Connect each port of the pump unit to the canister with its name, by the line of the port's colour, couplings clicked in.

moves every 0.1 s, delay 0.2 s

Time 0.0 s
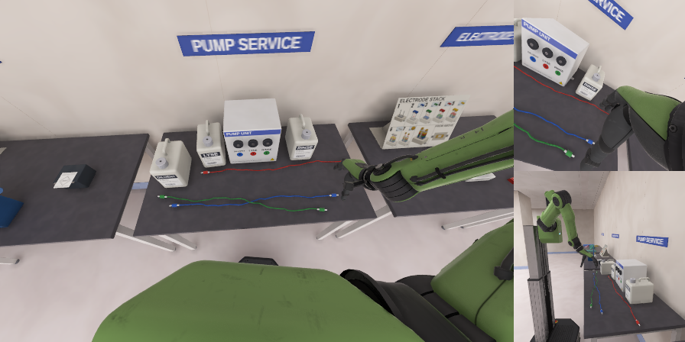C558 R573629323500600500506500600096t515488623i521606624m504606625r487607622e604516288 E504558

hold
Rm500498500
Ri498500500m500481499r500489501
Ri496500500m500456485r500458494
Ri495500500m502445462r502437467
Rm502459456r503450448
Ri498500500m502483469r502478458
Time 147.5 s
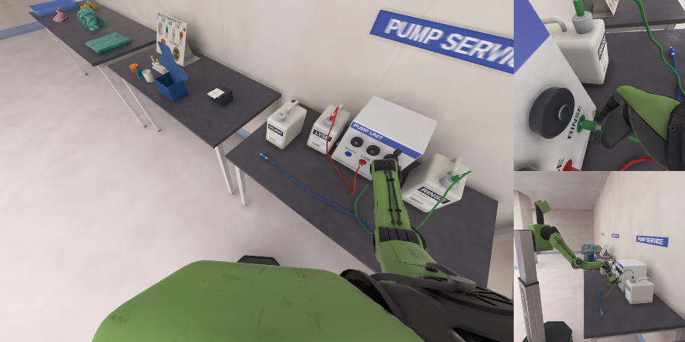C558 R637670353511573568568544442013t515527625i515567625m506544570r490540564e587615267 E504558

Rm500500502r500500501
R499500500m500500502
Rt500501500m500500503
Rt500502500i500498500
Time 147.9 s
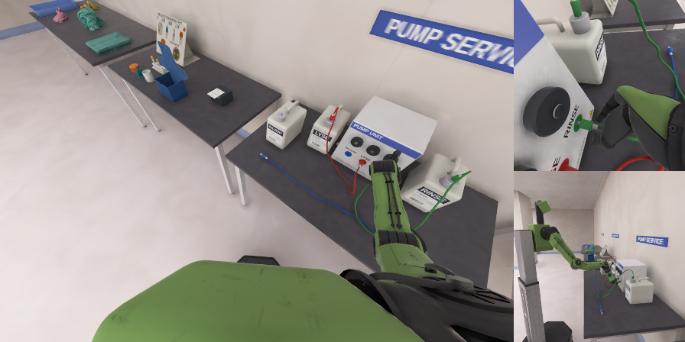C558 R637670353511573568568544442013t515527625i515566625m506544572r490541566e587615267 E504558

R500500500t501513497i502488497m499500500r500500499
Rt500504500i500496500m500500501r500499500
Rt500511497i501490497m500500499r500500499
Rt502523491i503479491m500500497r500500497
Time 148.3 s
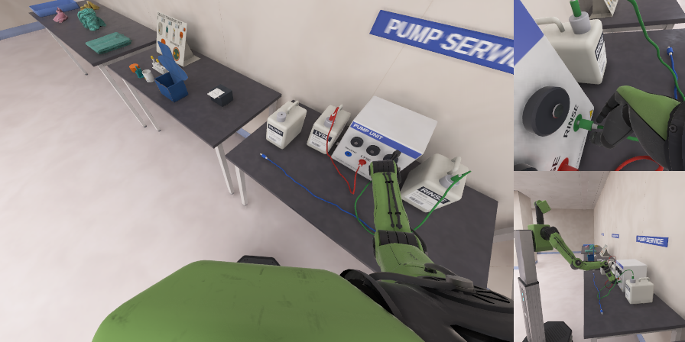C558 R637670353511573568568544442007t516531624i516562625m506544574r490541566e587615267 E504558

Rt500504499i500496499m500500499r500501500
Rt501511496i500489496m500500498r500500498
Ri496489496m500500497r500500497
Rt501508497i500491497r500500497
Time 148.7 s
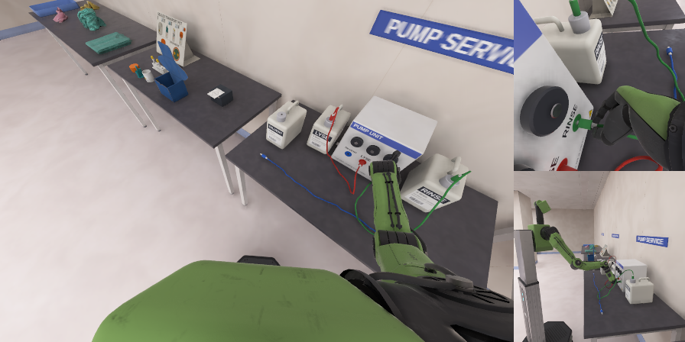C558 R637670353511573567568544441000t517538623i522556624m506544572r490540564e587615267 E504558

Rt501505499i500495499m500500497r500500497
Rt501503499i500497499m500500498r500500497
Rt501502500i499498500r500500499
Rt501498500i499503500m500500502r500500502
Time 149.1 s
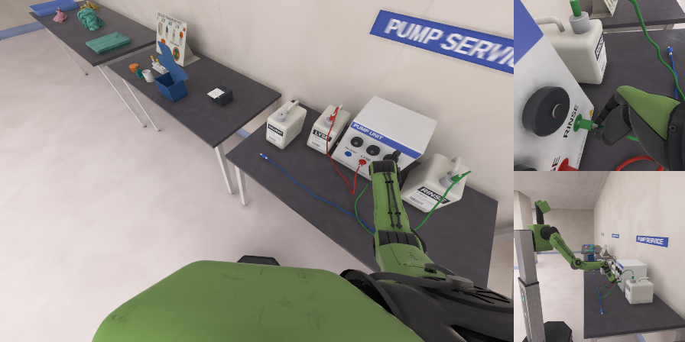C558 R637670353511573568568544442000t514537623i517556624m506544568r490541560e587615267 E504558

Rt501494501i499507501m500498504r500499506
Rt501493501i499507501m500498504r500500506
Ri499506501m500499503r500500504
hold
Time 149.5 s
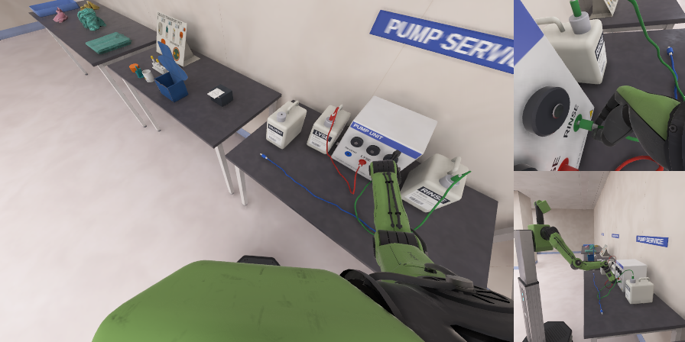C558 R637670353511573568568544442003t515533624i516560625m506542571r490540563e587615267 E504558

Ri500501500m500501501
Rm500501501
Rm500501501
R500499500m500501501
R500498499
hold
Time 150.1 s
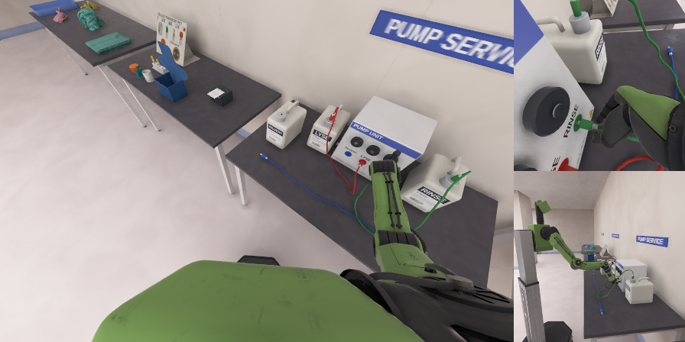C558 R637670353511573568568544442010t515529624i515564626m506543574r490540566e587615267 E504558

R500500500500500500500
hold
Rt500501500i500499500
Rt499505500i500495500
hold
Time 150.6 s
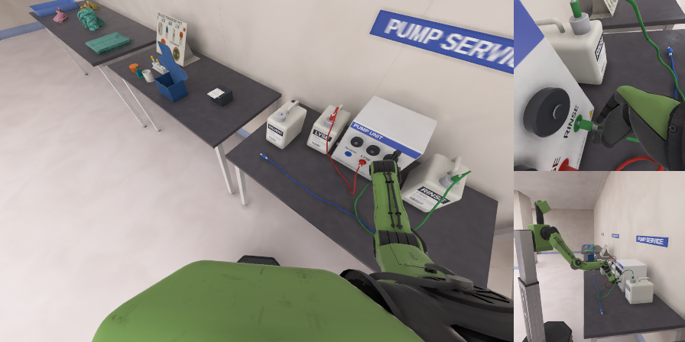C558 R637670353512573568568544442010t515529624i515564626m506544574r490540566e587615267 E504558

Rt500505500i501495500
Rt501506498i501494498
Rt502516494i503483494m500500497r500500497
Rt500505499i500495499m499500500r500500499
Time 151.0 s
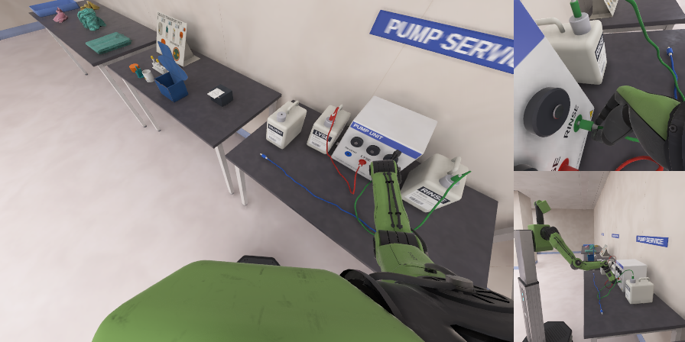C558 R637670353512573568568544442000t515535624i516558625m506544574r490540566e587615267 E504558

Rt501511496i502489496m500500498r500500498
Rt502520492i503481491m500500497r500500497
Rt502520492
Rt501516494i500484493m500500497r500500497
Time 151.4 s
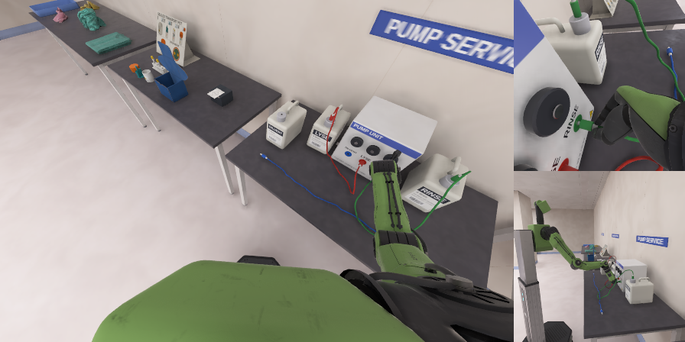C558 R637670353512573568568543441000t516537623i519555625m506544571r490540563e587615267 E504558

Rt499515495i495487495m500500497r500500497
Rt500514495i496488495m500500497
Rt502512496i501489496m500500497r500501497
R500498500t502509497i501491497m500500497
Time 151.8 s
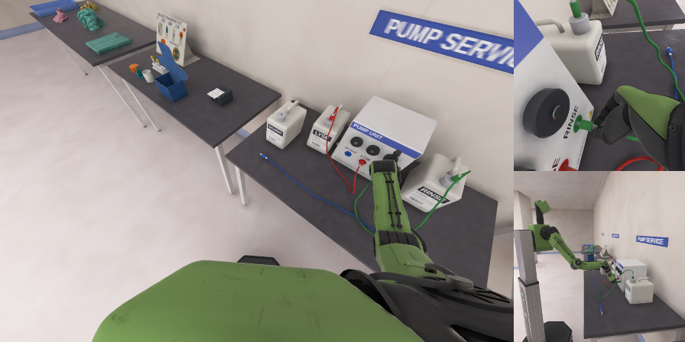C558 R637670353512573568568544441000t514537624i517555625m506544567r490540559e587615267 E504558

R501498501t502506498i501494498m500500497r500501498
R501499503t502505499i500496499m500501498r500502499
R502499504t502504499i500497499m500500501r500501501
R503499505t502503500i500498500m500500503r500500502
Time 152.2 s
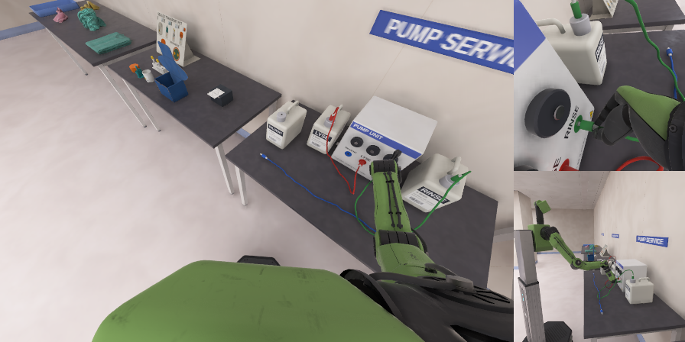C558 R637670353512573567568543441000t513536624i516556625m506544564r490542557e588614268 E504558

R504499505t502502500m500499504r500499503
R504499505i500498500m500500504r500499503
R504499506m500500503r500499503
Rm500500503r500499503
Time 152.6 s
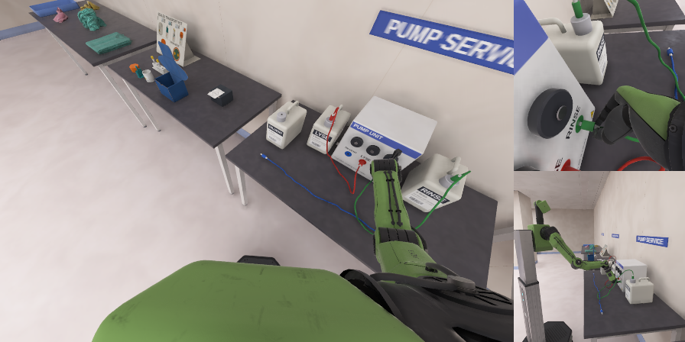C558 R638670354511573567568543441000t513536624i516557626m506544568r490541560e588614269 E504558

hold
Rm500500502r500500502
Rt502501500
Rt501501500i500499500
R502498507t500501500i500499500m500500499r500500499
R503498509501499500500t500501500i500499500
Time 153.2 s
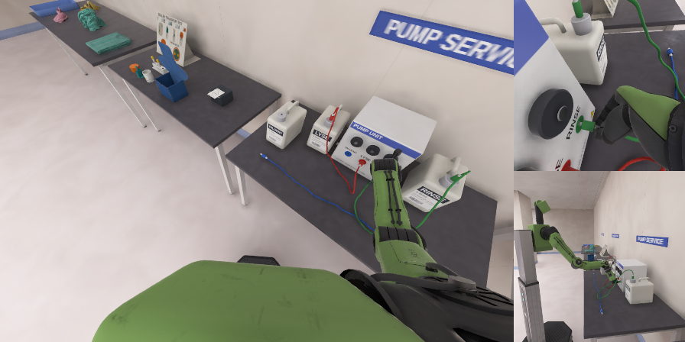C558 R638670354511573567568543441000t513536624i516558626m506544572r490541563e588614270 E504558

R504498510t501500500i500499500
R505498511
R506498513t501500500
R506500510t504500500i501495498
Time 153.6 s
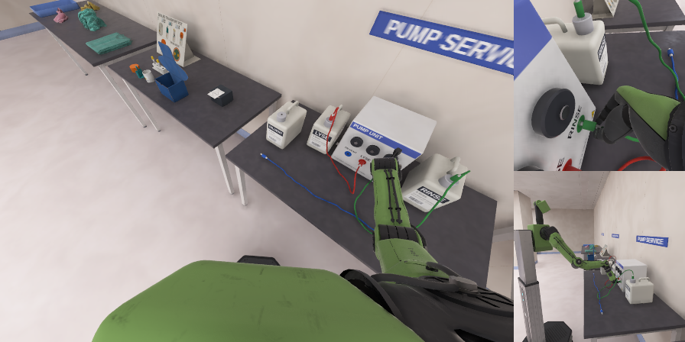C557 R638669356511573567568544442002t510536624i515562627m507544571r490541562e588613272 E504558

R505500507501500500500t506503500i501493498
R502499504i502491497
Rt503505499i501491498
Ri502490498
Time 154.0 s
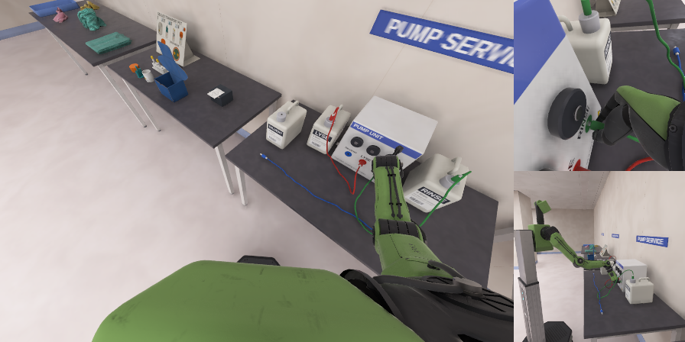C558 R640669357510573568568544442005t512533625i515562627m507544571r490541562e587612273 E504558

R500498503500500500500t503506498i501490497m500500503r500500504
Rt503510497i502487496m500500502r500500502
Rt503514496i503484494m500500498r500500498
R500498502t503515496i503483495m500500498r500500497
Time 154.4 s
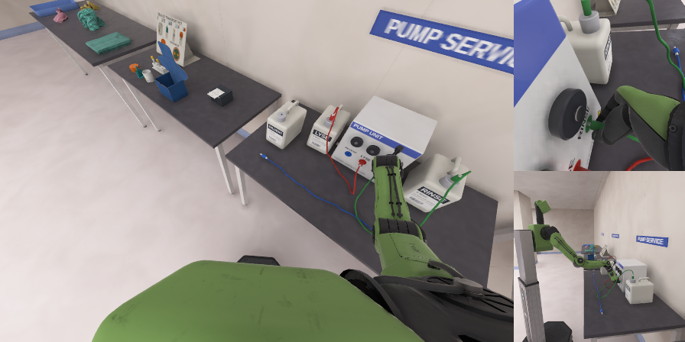C558 R640669358510573567568544442004t513534625i515562627m507544572r490540564e587611274 E504558

R501499500t501507498i501492498m500500499r500500499
R501500498t500499500i500501500m500500502r500500503
R502501497500500499500t500498500i500502500
Rt500497500i499503500
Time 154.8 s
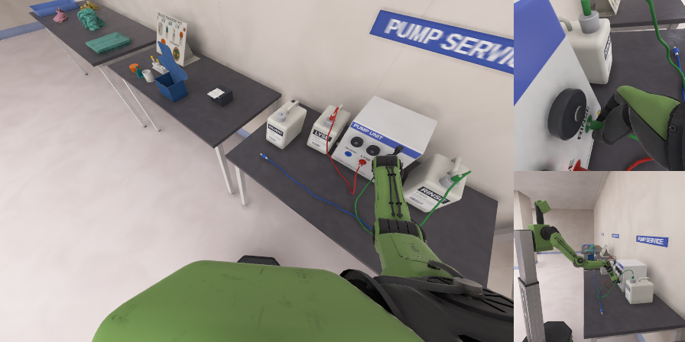C558 R640669357511573568568544442005t513533625i515562627m507544571r490541563e588611273 E504558

Rt500496500i499504500
Rt501495499i499505499m500500501
R496500496t502497500i500502499
R491501490t502500500i500500499r500500501
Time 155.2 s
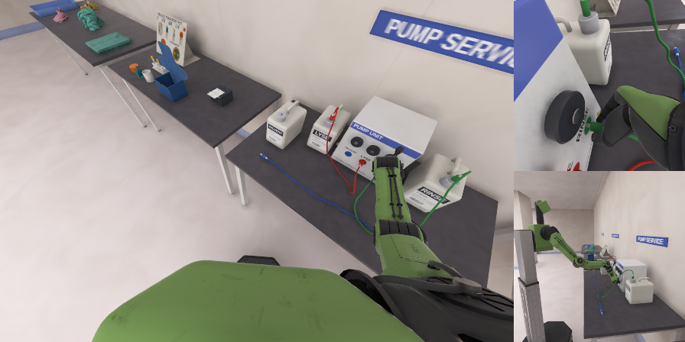C558 R640670357511573568568544442010t513530625i515565627m507544573r490541565e588612273 E504558

R490500489i500499500m500500501
R493500493i500499500
R497500497500500500500
hold
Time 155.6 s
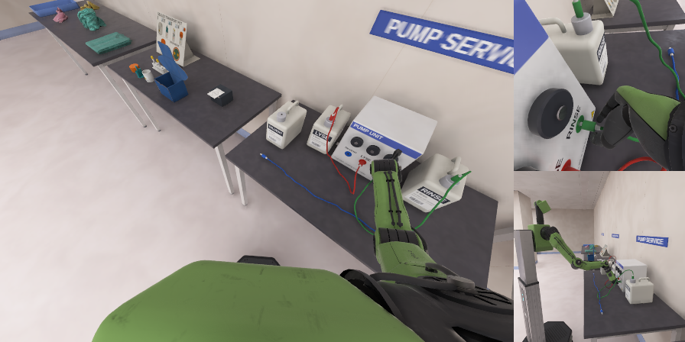C558 R637670353512573568568543441011t515529625i515566626m507544574r490541566e588614268 E504558

hold
Rt501505500i501494500
hold
Rt500505500i501493500
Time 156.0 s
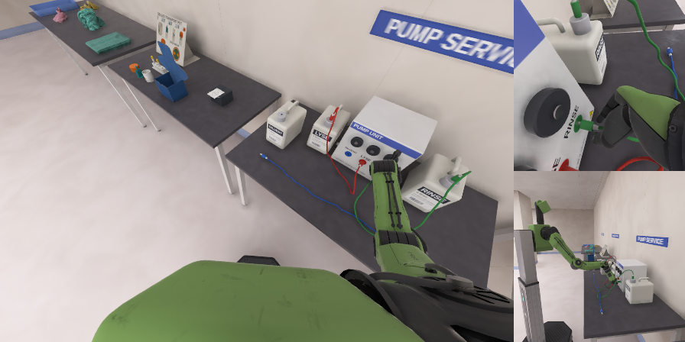C558 R637670353512573567568543441010t515530625i515564626m507544574r490541566e587615267 E504558

Rt500505499i501494499
Rt501516495i502483494m500500498r500500498
Rt500501500i499500500m499500500r500499500
hold
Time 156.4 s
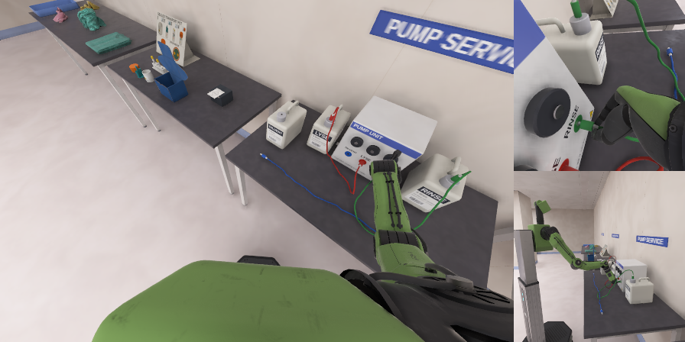C558 R637670353512573567568543441000t515536624i516556625m507544574r490541566e587615267 E504558

Ri500502501m500500501r500500501
Ri500501500
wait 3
R500499500
R501499501
R502499503
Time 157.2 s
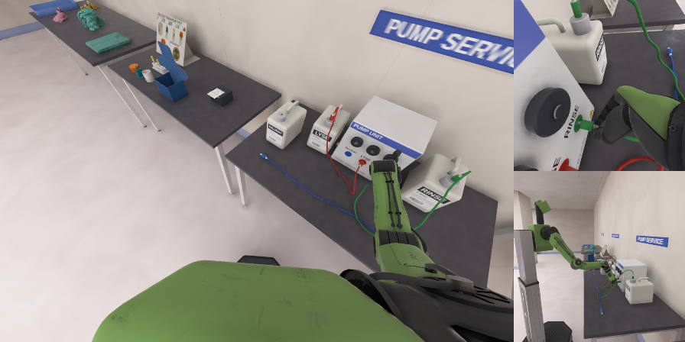C558 R637670353512573567568543441001t515535624i516558626m506544574r490540566e587615267 E504558

R502499503
R502499503i500499500
R503500503t501501500
R503500504
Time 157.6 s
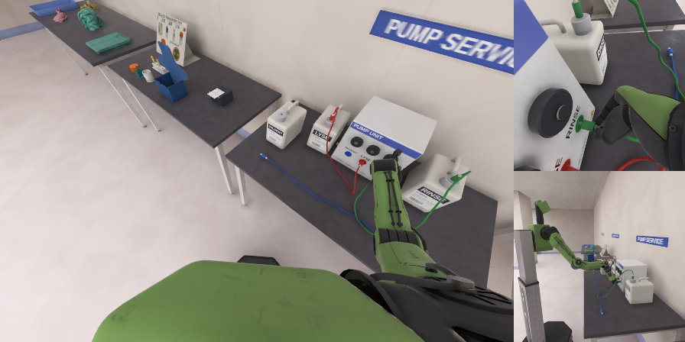C558 R638669354511573567568543441001t514535624i516559626m506544574r490540566e588614268 E504558

hold
Rt503502500
Ri500498499
Rt504502500
R502500502i500497499
R500500501
R499500499t504502500
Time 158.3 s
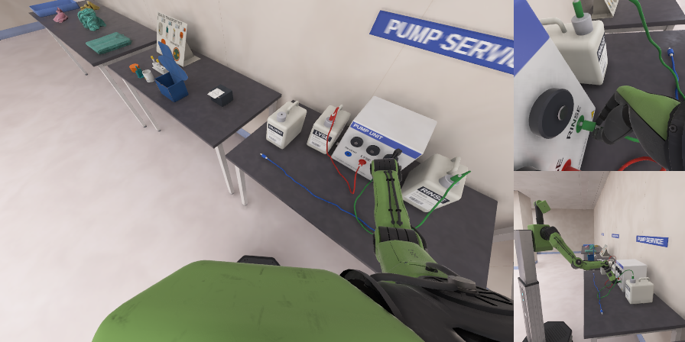C558 R638670354511573567568543441001t513536625i516559626m506544574r490540566e588614269 E504558

R499500498
R499500498t504502499i501497499
Rt503502499
R499500499t502502499
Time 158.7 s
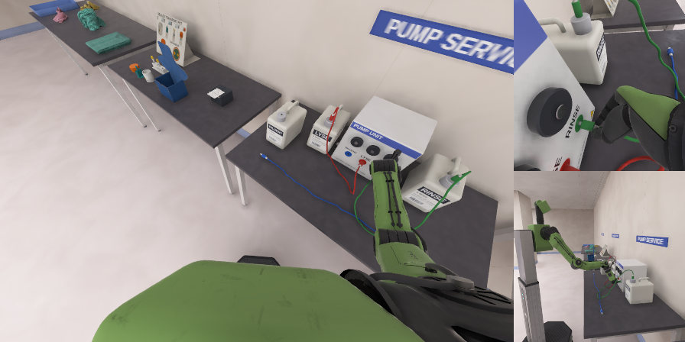C558 R637670353511573567568543441000t516535625i516558625m506544574r490540566e587614267 E504558

hold
R500500500t500502500
R501500501i500498500
R502499502t499503499
R502499503i500499500
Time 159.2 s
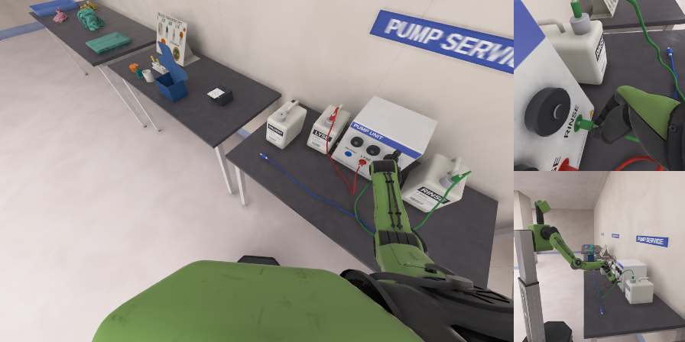C558 R637670353512573567568543441000t517535625i516557625m506544574r490540566e588614267 E504558

R502500504i499499500
R502500503
hold
Ri500498499
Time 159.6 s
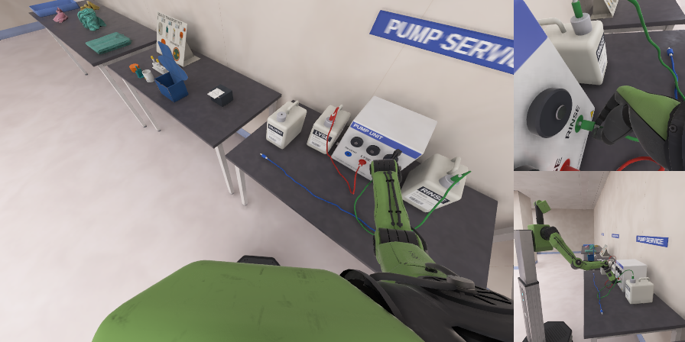C558 R638670354511573567568543441000t515536624i516558626m506544574r490540566e588614268 E504558

hold
Rt502503499i501495498
Rt502510497i502488496m500500498r500500498
Rt503519493i504480492m500500497r500500497
Rt504528487i506471486m500500497r500500497
Rm500500497r500500497
R502497505t502526488i501473486m500500497r500500497
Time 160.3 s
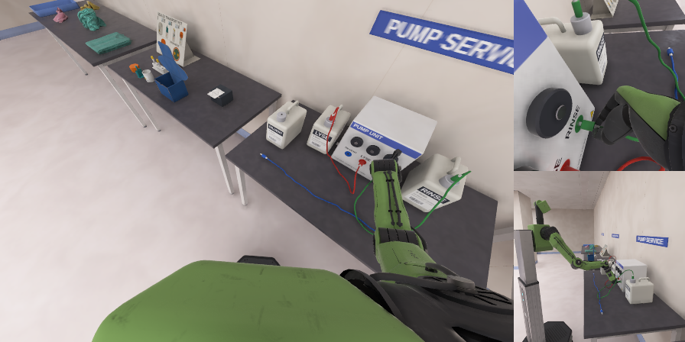C558 R638670353511574567568543441000t516538624i520556625m506544572r490540564e588614268 E504558

R501499504t503524490i504475488m500500497r500500497
R501499504t503521492i504477490m500500497r500500497
Rt503518493i503480492m500500497r500501497
R502499506t503515494i503482493m500500497
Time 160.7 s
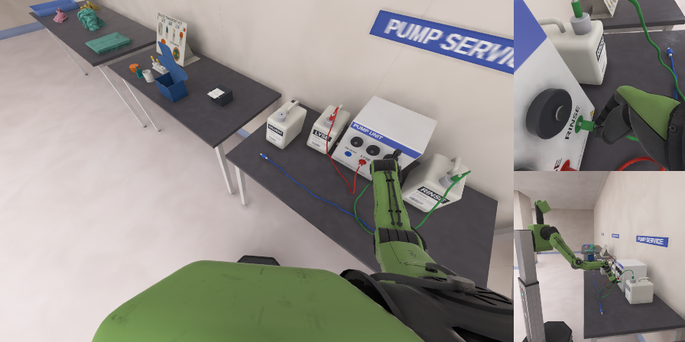C558 R638670354511573567568543441000t514538624i517556625m507544568r490540560e588614269 E504558

R504499507t502512496i501485495m500500497r500501498
R505498509t501509497i500489496m500500497r500501498
R505498509t501508498i500490497m500501498
Rt502506498i501492497r500501500
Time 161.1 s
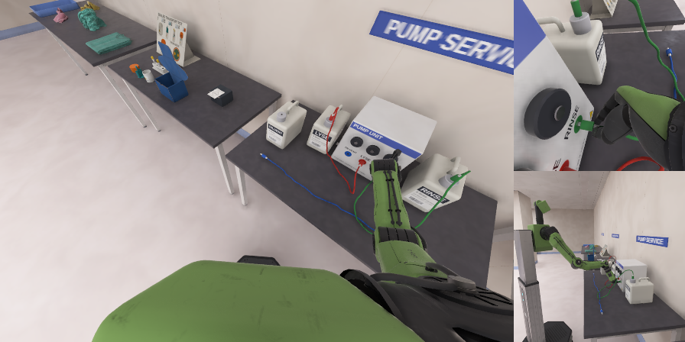C558 R638670354511574567568543441000t515538624i518556626m507544565r490541557e588614270 E504558

Rt502505499i501493498m500500501r500500501
Rt502504499i501494498m500499503r500500503
Rm500499504r500499503
hold
R505498510m500500502r500499502
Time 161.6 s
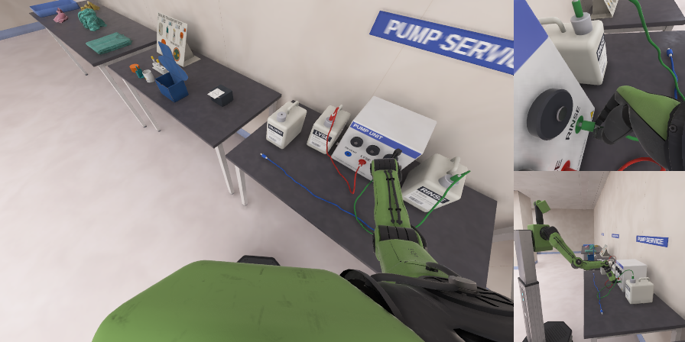C557 R638670354511574567568543441000t513537624i516557626m507544566r490542559e588614270 E504558

R505498511502499500500t503505499i501492498r500500501
R505498512t503506499m500500499r500500499
R506498513t503506498i501490497r500501498
R507497514t503505499i501491497
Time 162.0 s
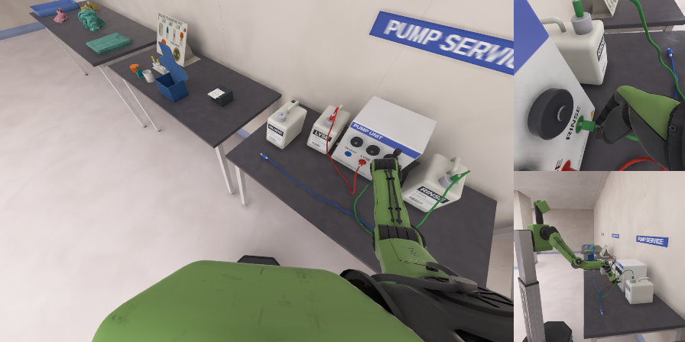C557 R639670355511574567568543441000t512538624i516557626m507544567r490541560e588613272 E504558

R507497515502499500500t503503499i501492498
R507497515i501493498m500500501r500499502
Rt504502500i501493498m500500502
Rt504501500i501493498m500500503r500499503
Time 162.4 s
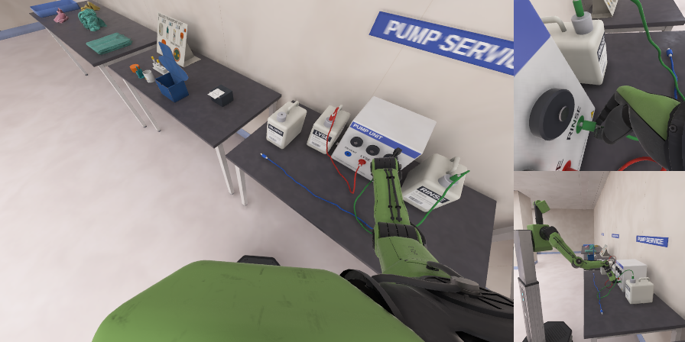C557 R639670356511574566567543440000t511538623i515559627m507544567r490542559e588613273 E504558

hold
Rt504502500i501492498r500500502
Rt506504500i502489497
Rt510506500i502487497m500500499r500500499
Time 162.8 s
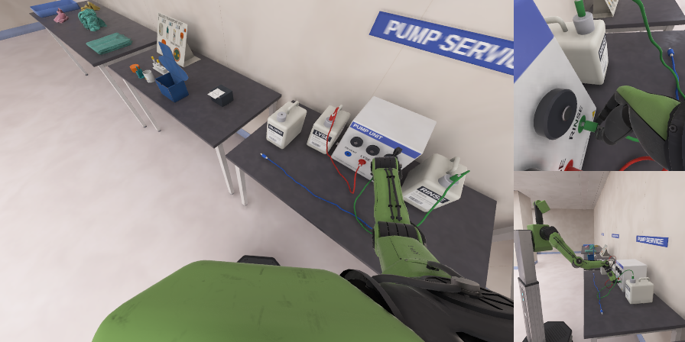C557 R639669357511574567568544441001t506537623i515561627m507544569r490541562e588612273 E504558

R504499506i502488497m500500498
R502500502501500499500t510502500i501491497m500499500r500500499
R500500497t510496501i500499498m500499503r500499503
R500500498t509492501i500504498m500499504r500499505
